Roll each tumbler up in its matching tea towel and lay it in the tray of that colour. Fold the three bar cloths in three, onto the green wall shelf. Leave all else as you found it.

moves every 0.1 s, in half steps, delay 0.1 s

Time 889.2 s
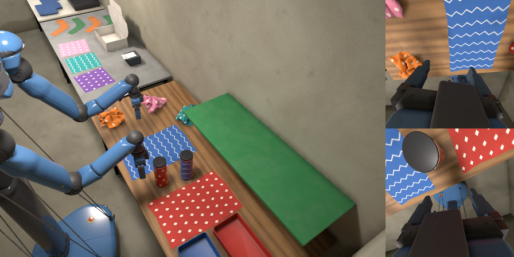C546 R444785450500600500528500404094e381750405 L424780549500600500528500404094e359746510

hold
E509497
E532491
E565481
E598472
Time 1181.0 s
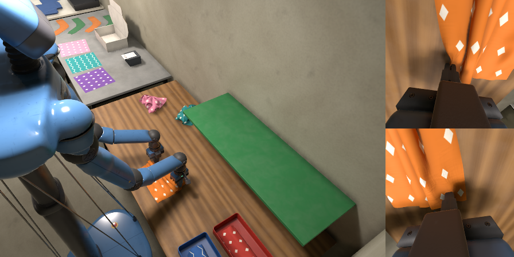C546 R490839462498600497572504569000e443747410 L453839502499600499419499441003e382752482

R506480506497500505500
R510484511493498507540
R510496511491498511500
R507506507492500509500
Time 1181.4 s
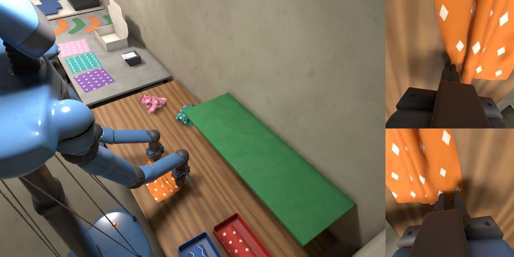C546 R491836463494600494571509569032e445746412 L453839502499600499419499441003e382752482

R503512502494500506500
R500514500
R500510500
R500508500
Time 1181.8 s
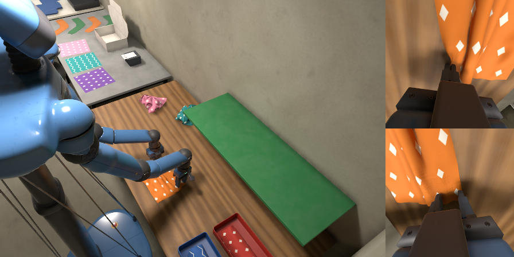C546 R492838463490599490571514569040e450742418 L453839502499600499419499441003e382752482

hold
R500504500500500500492
R497504498
R494506494500500500484
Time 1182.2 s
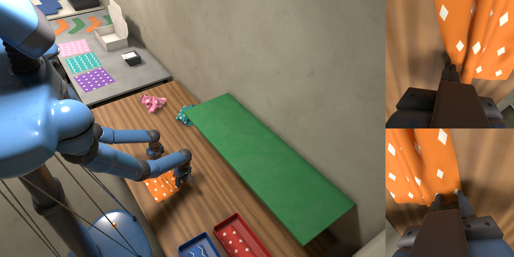C546 R492839464490599491571514569040e451741418 L453839502499600499419499442003e382752482

R493506493
R493504493499500502490
R491504492499500502490
R491504492498500499493
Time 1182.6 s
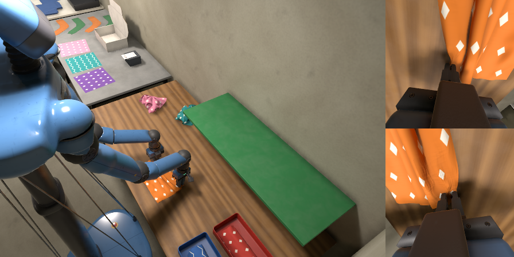C546 R490839462490599491571514569014e449743416 L453839502499600499419499441003e382752482

R491504492498500499493
R491504492499500502495
R493504493
R496504495
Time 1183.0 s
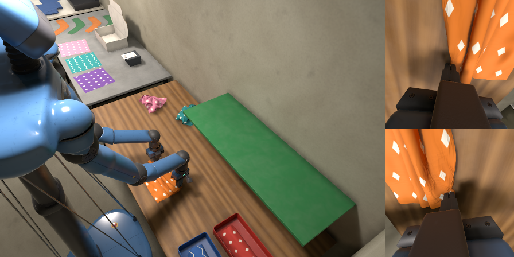C546 R489839461490599490571514569002e447744415 L453839502499600499419499441003e382752482

hold
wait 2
R499492497501504498500 L499496502500502500500
R500478496503506495500 L502482504501502498500
R504462498508508491500 L508462505502502497500
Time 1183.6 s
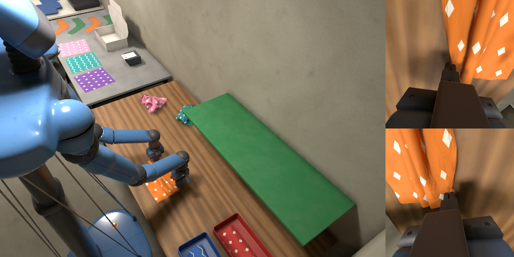C546 R489839461490599491572513568002e446745413 L453839502499600499419499442003e382752481

R504450498509510489500 L510450506502502497500
R502446497509510489500 L510446506503504495500
R504442498509510489500 L512444507503504495500
R507430500510508488500 L517432511507502493500
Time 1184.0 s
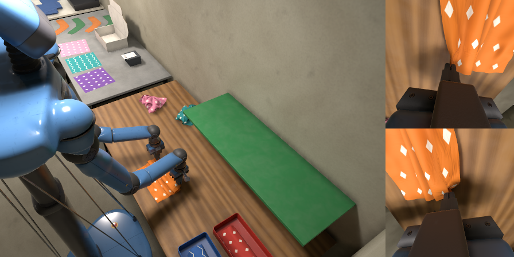C546 R489829460498600497577503564002e438750405 L455829504502600501417502444003e379752481

R511418502512508484500 L522420514510502488500
R514412504512506484500 L522414514510502485500
R516410505511506483500 L523412512510502485500
R517408506511506483500 L525412513510502485500
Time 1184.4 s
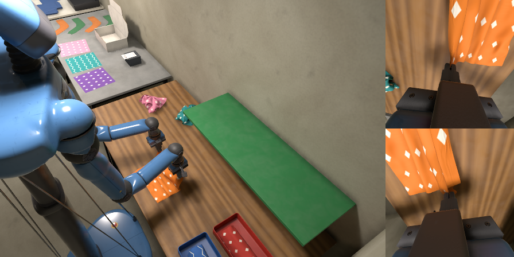C546 R492811460509599506580489559002e432752398 L459812506511599507417513445003e376753480

R518410509511506483500 L525412513510502485500
R520412510512506484500 L524412515508502486500
R520410513512506484500 L524410515511502486500
R520410513511504483500 L524410515511502486500
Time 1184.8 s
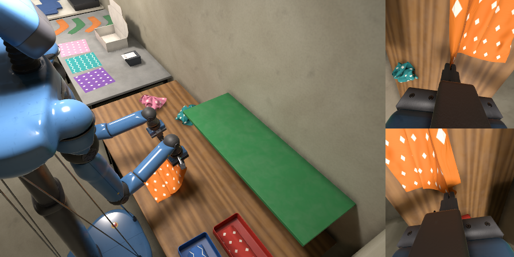C546 R495791462522597514580474554002e430752396 L464792509522597513419526448003e376753480

R519410512512504481500 L525412513511500483500
R519410512512502481500 L524412515512500481500
R520410513512500481500 L522410514512500481500
R522410514512500481500 L522408514512500481500
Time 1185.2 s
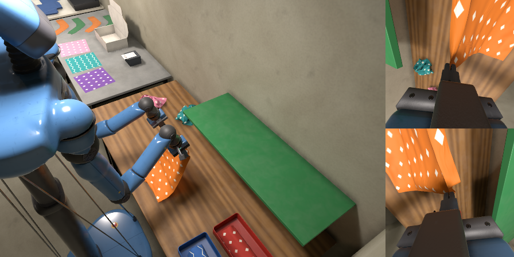C546 R500771465535591522577459549002e432752398 L470772513534591522423541451003e380752480

R522410514512500481500 L522408514512500481500
R522410514512500481500 L522410514512500481500
R524410515513500480500 L522410514512500481500
R524410515513500480500 L522408514513500480500
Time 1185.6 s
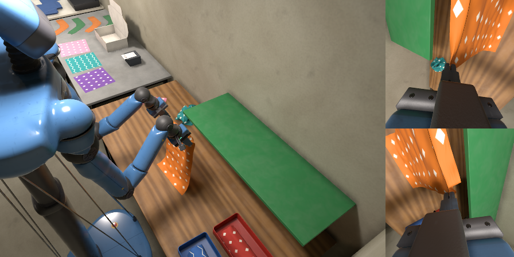C546 R504751468547583530570444544001e435751402 L475752516547583529429555456003e385751482

R524408515512500481500 L522408514513500480500
R522408514512500481500 L522408514512500481500
R522410514512500481500 L522408514512500481500
R522412514512500481500 L520410513512500481500
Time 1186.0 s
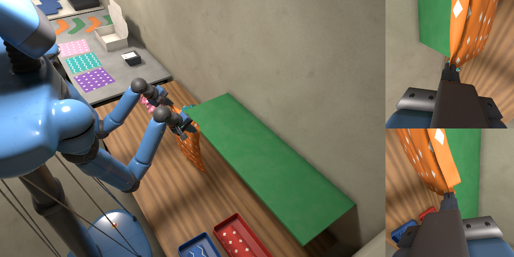C546 R510731471559572537561431539001e441748409 L479732519559573536439569461003e393748484

R519412514512500481500 L520410513512500481500
R519412514512500481500 L520410513512500481500
R520412513512500481500 L520412513512500481500
R520412513512500481500 L520412513512500481500
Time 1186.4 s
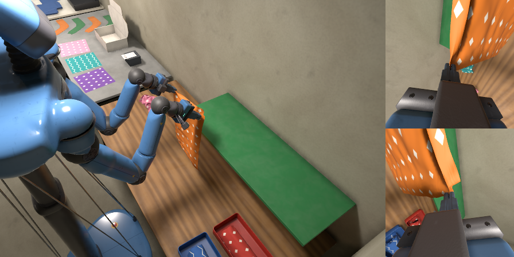C546 R514711474568560542551420532001e447743416 L484712522568560542449580468003e403744486

R519412512511500483500 L520410513512500481500
R519412512511500483500 L519410512512500481500
R520412513512500481500 L519412512512500481500
R520412513512500481500 L520412513512500481500
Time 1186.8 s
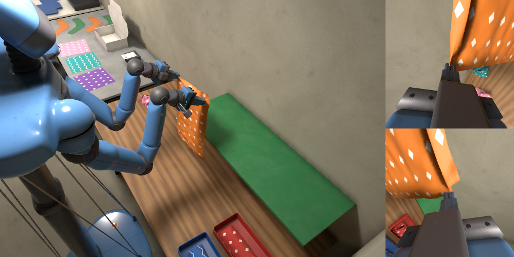C546 R519692477575547547540412525001e454737424 L489692524575547547461589475003e413738489

R519414512511500483500 L519414512511500483500
R514432508508500486500 L514430508508500486500
R508454505506500490500 L510452506506500490500
R503476502504500493500 L505476503
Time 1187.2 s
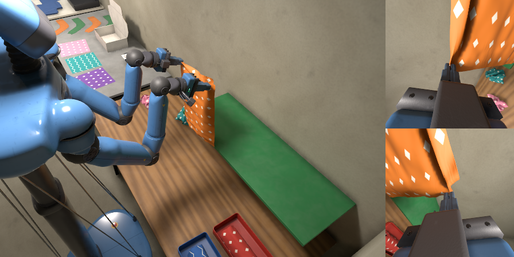C546 R523674479580534550529406518001e460730431 L493674527580533550472594482003e421731491

hold
hold
hold
hold
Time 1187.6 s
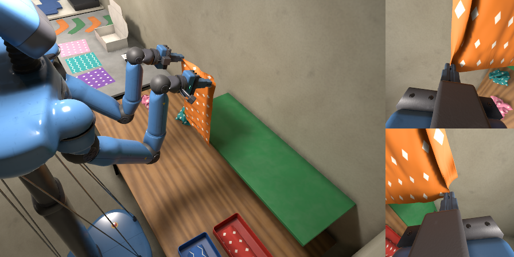C546 R523671480581531551526405517001e460729432 L493671527581531550474595483003e423729492

hold
hold
hold
hold
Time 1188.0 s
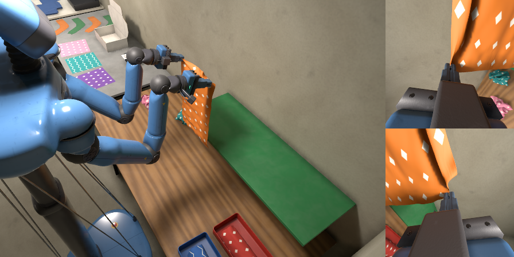C546 R523671480581531551526405517001e460729432 L493671527581531550474595483003e423729492

hold
hold
hold
hold
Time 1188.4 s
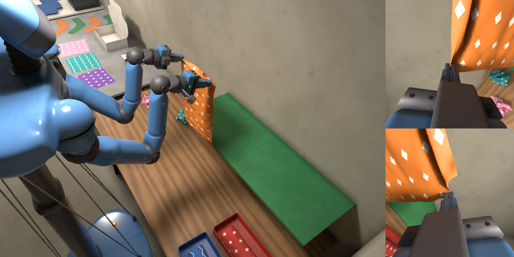C546 R523671480581531551526405517001e460729432 L493671527581531550474595483003e423729492

hold
hold
hold
hold
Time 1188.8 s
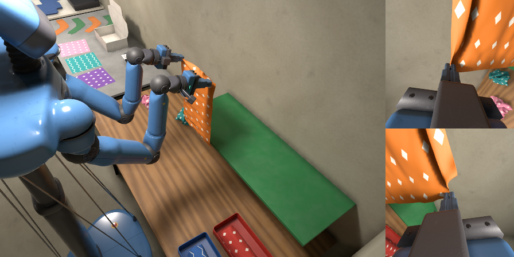C546 R523671480581531551526405517001e460729432 L493671527581531550474595483003e423729492

hold
hold
hold
hold
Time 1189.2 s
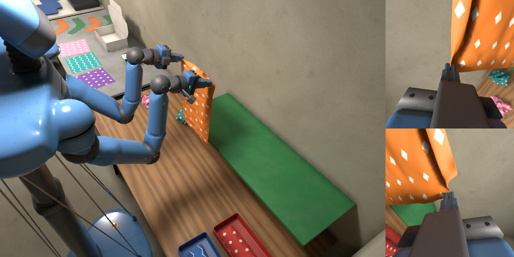C546 R523671480581531551526405517001e460729432 L493671527581531550474595483003e423729492

hold
hold
hold
hold
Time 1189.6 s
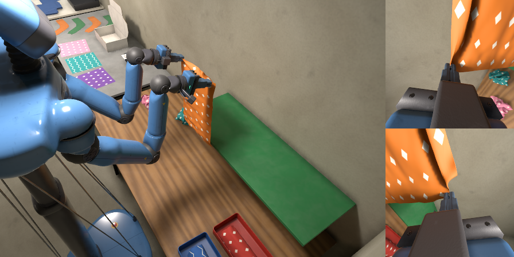C546 R523671480581531551526405517001e460729432 L493671527581531550474595483003e423729492

hold
R508494505 L502488501
R517492511501500498500 L505478503501500498500
R522492514 L512472507
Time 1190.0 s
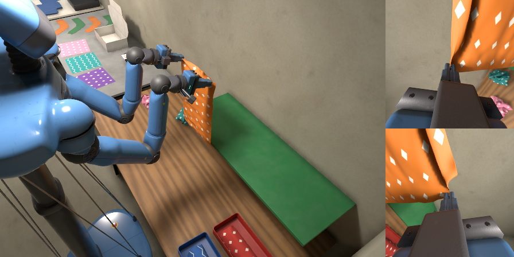C546 R524671480581531551526405517001e461729432 L493670527581531550474595483003e423729492

R525496516501500498500 L519472512502500497500
R525498516 L522482514501500498500
R523500512500500500500 L521494515
R519504512499500502500 L521500515499500502500
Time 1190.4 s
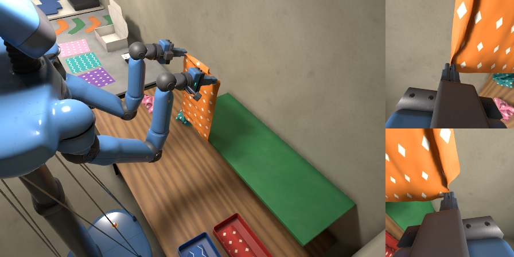C546 R529670484581530551525405516001e463727432 L497665530581530550475596484003e427724494

R517508511498500503500 L520504513
R514514508498500503500 L515510510499500502500
R510520506498500503500 L512516507498500503500
R510522506498500503500 L510520506498500503500
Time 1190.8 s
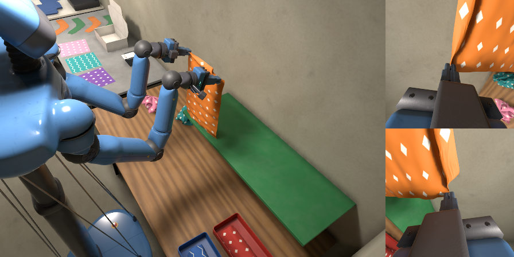C546 R534672486580533550527405518001e464726432 L502667533581531550474595483003e428723495

R514522508497500505500 L512524507498500503500
R520522513496500507500 L517524511496500507500
R525520516495500508500 L524522515495500508500
R529518518495500508500 L529518518495500508500
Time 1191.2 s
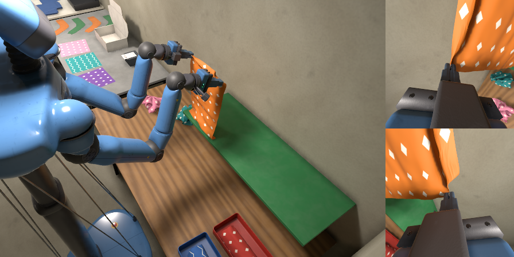C546 R537677488579537549531407520001e465726432 L505672534579536549470593481003e427724496

R529518518495500508500 L531518519495500508500
R529520518495500508500 L531520519495500508500
R529524518495500508500 L529522518495500508500
R527528517495500508500 L529526518494500510500
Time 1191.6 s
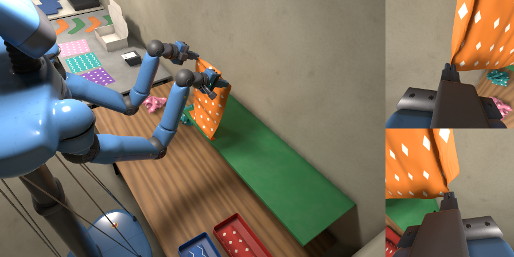C546 R543682492576544548537410524001e468722433 L512676539577543548464590477003e429721498

R527528517495500508500 L529532518494500510500
R527530517495500508500 L529532518495500508500
R527532517495500508500 L529532518495500508500
R527532517495500508500 L529532518494500510500
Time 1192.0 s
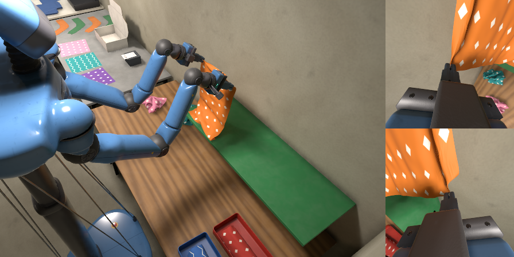C546 R550688496573551545543414528001e471719434 L518683543573551546457586473003e431718500

R527530517495500508500 L527532517494500510500
R525530516495500508500 L525530516495500508500
R525528516495500508500 L525530516496500507500
R524528515495500508500 L525528516496500507500
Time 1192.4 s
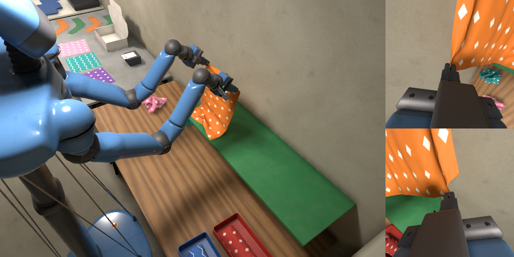C546 R556695500569558543549418531001e473716435 L525690547569558543451582469003e433715502

R524528515495500508500 L525528516495500508500
R524528515496500507500 L525530516495500508500
R524528515496500507500 L524530515495500508500
R519520512496500507500 L519524512496500507500
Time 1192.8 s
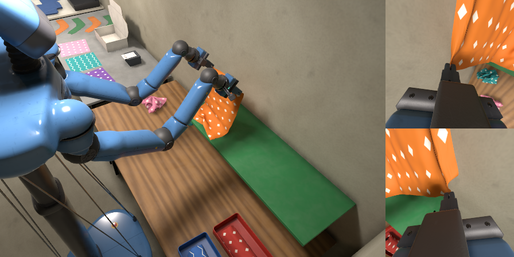C546 R562702504565564541554423534001e476712436 L531697551565564541446577466003e435711504

R512514507 L512514507498500503500
R503506502499500502500 L505506503
hold
hold
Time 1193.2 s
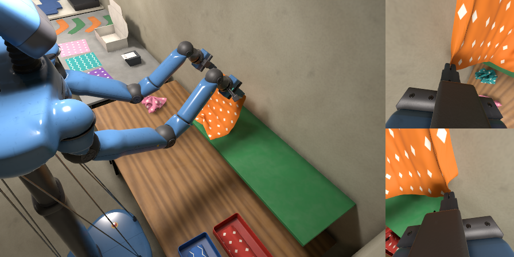C546 R565706506563567539557426536001e478709437 L534701553563567540444575464003e436708505

hold
R500500500
hold
L500500500499500502500
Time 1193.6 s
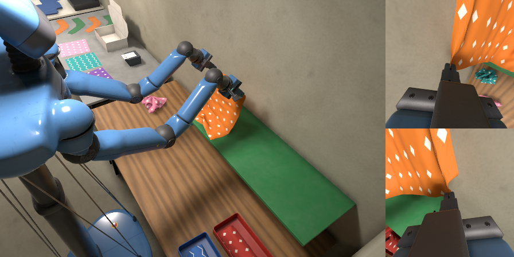C546 R565706505563567539556426536001e478709437 L534701553563566540444575465003e436708505

hold
hold
hold
hold
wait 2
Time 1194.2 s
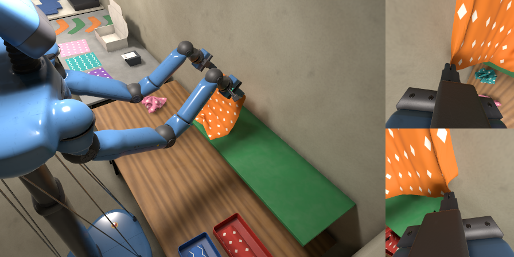C546 R565706506563567539556426536001e478709437 L534701553563567539443574464003e436708505

R492480495502500497500 L492480495502500497500
R481460488504500493500 L481460488505500492500
R469442481507500488500 L469442481508500486500
R461430476510500485500 L459430475510500485500
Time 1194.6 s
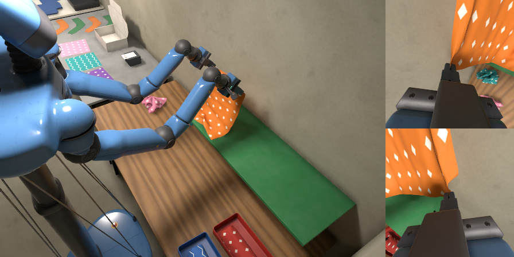C546 R563700504566563541554423534001e477710437 L532696551566563541447578466003e436709505

R454428471511500483500 L454426471511500483500
R453430470511500483500 L453432470511500483500
R453438470511500483500 L453436470511500483500
R453440470511500483500 L453442470510500485500
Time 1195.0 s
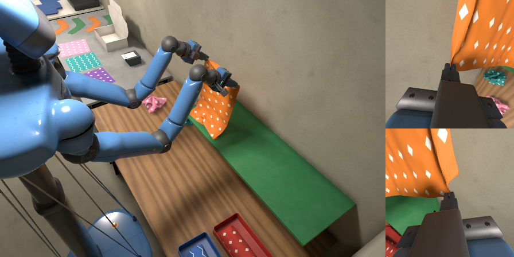C546 R552684498573551546543414527001e473715436 L521680545573551546457586473003e434714502

R453446470510500485500 L453446470510500485500
R451448469508500486500 L451448469508500486500
R447454467508500486500 L447454467508500486500
R446462466508500486500 L446462466508500486500
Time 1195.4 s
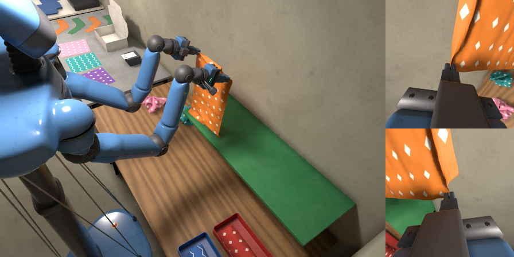C546 R542673491578539549532408521001e469720435 L511668538578539549467592479003e432717499

R446478466506500490500 L446478466507500488500
R449490468505500492500 L449490468505500492500
R453502470503500495500 L453502470503500495500
R458508473502500497500 L458508473502498497500
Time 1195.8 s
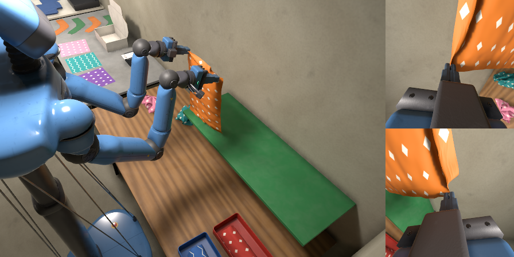C546 R530669484581530551525405516001e464725433 L499664531581530550475595484003e429722495

R466520479 L466520479
R475534484499500502500 L473534483498500503500
R485546490497500505500 L485546490497500505500
R493552496496500507500 L494552494496500507500
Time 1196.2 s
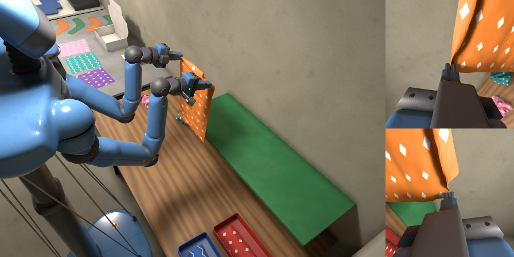C546 R523675479581530551525405516001e459731430 L492670526581530550474595483003e424728492

R497554498494500510500 L498554499495500508500
R502552501493500512500 L502552501494500510500
R519536512494500510500 L519536512494500510500
R536514522495502508500 L536514522494500510500
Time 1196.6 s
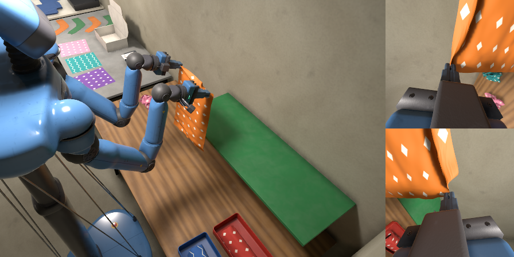C546 R523686479578539549533408521001e455736425 L492681526578538549468593480003e418734490

R544506528496502507500 L544506528495500508500
R547504530496500507500 L545504530496500507500
R546502529497498505500 L546502529497500505500
R542500527497500505500 L544500528497500505500
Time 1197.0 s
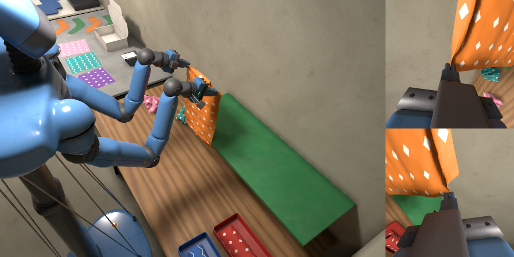C546 R533687486576545547538410524001e460731428 L502683533576544548463590476003e422729494

R540500523498500503500 L539500524
R537500523498500503500 L537500523498500503500
R536500522498500503500 L536500522498502503500
R536500522498500503500 L536500522498502503500
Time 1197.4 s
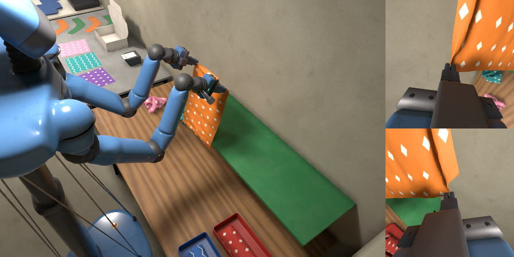C546 R542688491574548546541412526001e465726431 L511683538574548547460588474003e427724497

R536500522 L536500522498500503500
R536500522499500502500 L536500522
R534502521498500503500 L534500521499500502500
R534498521498500503500 L534500521498500503500
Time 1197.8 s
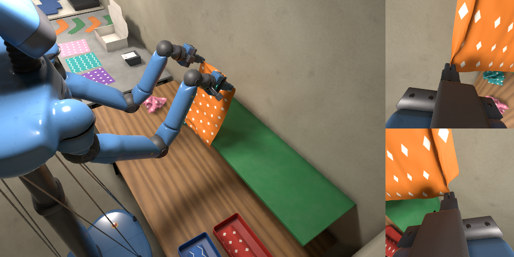C546 R550688496573550546543414527001e470721433 L519684543573550546458587473003e430719500

R534498521 L534500521498500503500
R534500521499500502500 L532500520
R525500516 L525500516499500502500
R517498511499500502500 L516498512
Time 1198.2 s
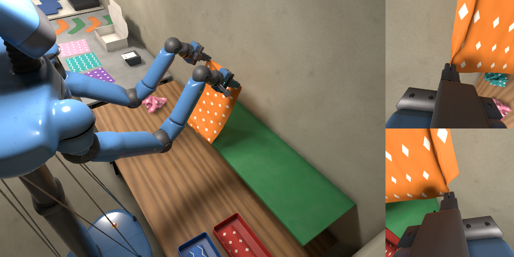C546 R558689501572552545544415528001e474715436 L526684548572552545456585472003e434713502

R507498504 L507498507
hold
R498498499
hold
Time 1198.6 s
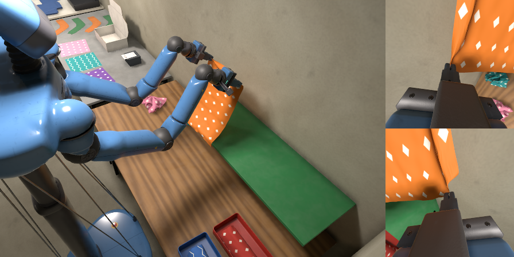C546 R559689502572553545545415528001e475713436 L528684549572553545455585472003e435711503

hold
hold
hold
hold
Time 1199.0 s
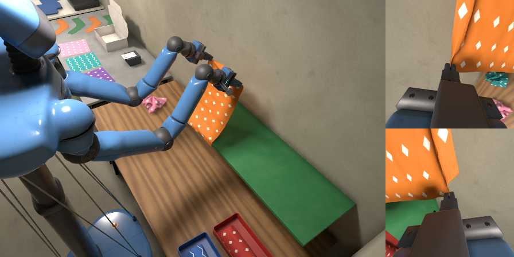C546 R559688502572553545545415528001e475713436 L528684549572553545455585472003e435711503

hold
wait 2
R507504504 L507504504
R515510510 L515508510499500502500
R522516514499500502500 L522514514
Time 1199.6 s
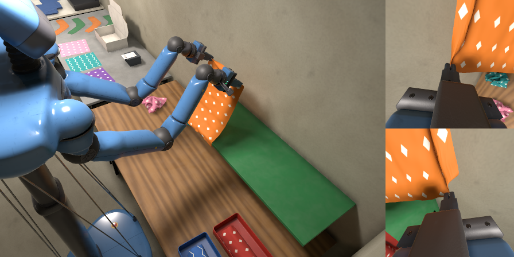C546 R560689503572553545545415528001e475713436 L529685550572553545455585472003e435711503

R527518517 L529518518
R531520519 L531520519
R529522518 L529520518499500502500
R527520517499500502500 L527522517
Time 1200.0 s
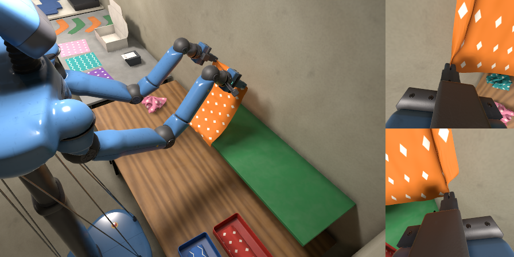C546 R567694507572554544546416529001e477710437 L536689554572554545454584471003e436709505

R527520517 L527520517
R525520516 L525518516500500500500
R525520516 L525520516
R524520515499500502500 L524522515499500502500
